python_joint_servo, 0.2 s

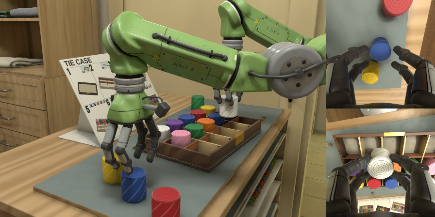R joints -29 -23 77 64 104 165 49, 415 -16 152, 0 -1 -100, 10 99 -1, 33, tips 19 -24 145, 18 24 145, -18 25 146, -18 -25 146. L joints 27 -8 68 47 127 139 4, 475 398 102, -1 -1 -100, 11 99 -1, 49, tips 19 33 147, 18 -32 146, -18 -33 147, -18 32 146. Torso joints 809. Base. Camera 110 889 386, 49 -83 -27, -86 -51 0
right.servo_j([-0.502, -0.398, 1.343, 1.122, 1.815, 2.881, 0.856])
right.gripper.move(0.033)
right.move_thumb(0.019, -0.024, 0.145)
right.move_index(0.018, 0.024, 0.145)
right.move_middle(-0.018, 0.025, 0.146)
right.move_ring(-0.018, -0.025, 0.146)
left.servo_j([0.474, -0.132, 1.186, 0.823, 2.224, 2.420, 0.068])
left.gripper.move(0.049)
left.move_thumb(0.019, 0.033, 0.147)
left.move_index(0.018, -0.032, 0.146)
left.move_middle(-0.018, -0.033, 0.147)
left.move_ring(-0.018, 0.032, 0.146)
torso.move(0.809)
base.move(0.000, 0.000, 0.000)

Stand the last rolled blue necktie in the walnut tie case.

right.servo_j([-0.586, -0.317, 1.241, 1.143, 1.833, 2.873, 0.952])
right.gripper.move(0.018)
right.move_thumb(0.018, 0.002, 0.134)
right.move_index(0.018, -0.014, 0.126)
right.move_middle(-0.018, -0.015, 0.126)
right.move_ring(-0.018, 0.015, 0.125)
left.servo_j([0.475, -0.129, 1.167, 0.835, 2.235, 2.398, 0.081])
left.move_thumb(0.019, 0.032, 0.147)
left.move_middle(-0.018, -0.032, 0.147)
